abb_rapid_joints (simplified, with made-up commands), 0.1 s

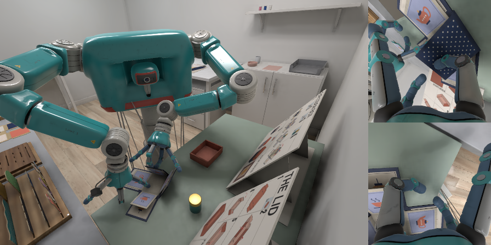R joints 85 35 -108 98 80 -65 -104, 417 -171 16, 3 -19 -98, -99 -14 0, 22, tips 0 -17 111, 97 0 108, 0 18 111, -96 0 109. L joints 68 24 -95 116 9 -70 89, 388 -46 76, 61 -45 -65, -52 38 -76, 24, tips 0 19 114, 92 0 113, 0 -18 111, -96 0 108. Torso joints 460. Base. Camera 829 -44 508, -82 23 -52, 30 95 -5
T_ROB_R: MoveAbsJ [85.3,35.3,-108.2,98.3,80.2,-64.9,-104.4], v10, fine, tool0;
T_ROB_R: g_MoveTo 21.9;
T_ROB_R: Set_thumb [0.0,-17.4,110.8];
T_ROB_R: Set_index [96.7,0.0,108.0];
T_ROB_R: Set_middle [0.0,17.8,111.2];
T_ROB_R: Set_ring [-95.7,0.0,108.5];
T_ROB_L: MoveAbsJ [67.9,23.7,-94.6,115.8,8.9,-69.7,89.3], v10, fine, tool0;
T_ROB_L: g_MoveTo 23.6;
T_ROB_L: Set_thumb [0.0,19.4,113.6];
T_ROB_L: Set_index [91.5,0.0,112.6];
T_ROB_L: Set_middle [0.0,-17.6,110.9];
T_ROB_L: Set_ring [-96.1,0.0,108.4];
Set_torso [460.0];
Set_base [0.0,0.0,0.0];

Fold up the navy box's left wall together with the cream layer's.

T_ROB_R: MoveAbsJ [85.2,33.0,-109.3,96.7,80.0,-66.8,-103.6], v100, fine, tool0;
T_ROB_R: g_MoveTo 22.0;
T_ROB_R: Set_thumb [0.0,-17.5,110.7];
T_ROB_R: Set_index [96.3,0.0,108.6];
T_ROB_R: Set_middle [0.0,18.2,111.5];
T_ROB_R: Set_ring [-85.8,0.0,115.8];
T_ROB_L: MoveAbsJ [67.7,23.3,-94.5,114.3,8.6,-68.6,89.1], v60, fine, tool0;
T_ROB_L: g_MoveTo 24.0;
T_ROB_L: Set_thumb [0.0,19.5,113.0];
T_ROB_L: Set_index [94.5,0.0,109.7];
T_ROB_L: Set_middle [0.0,-17.8,111.1];
T_ROB_L: Set_ring [-95.6,0.0,108.8];
Set_base [-0.1,0.0,0.0];
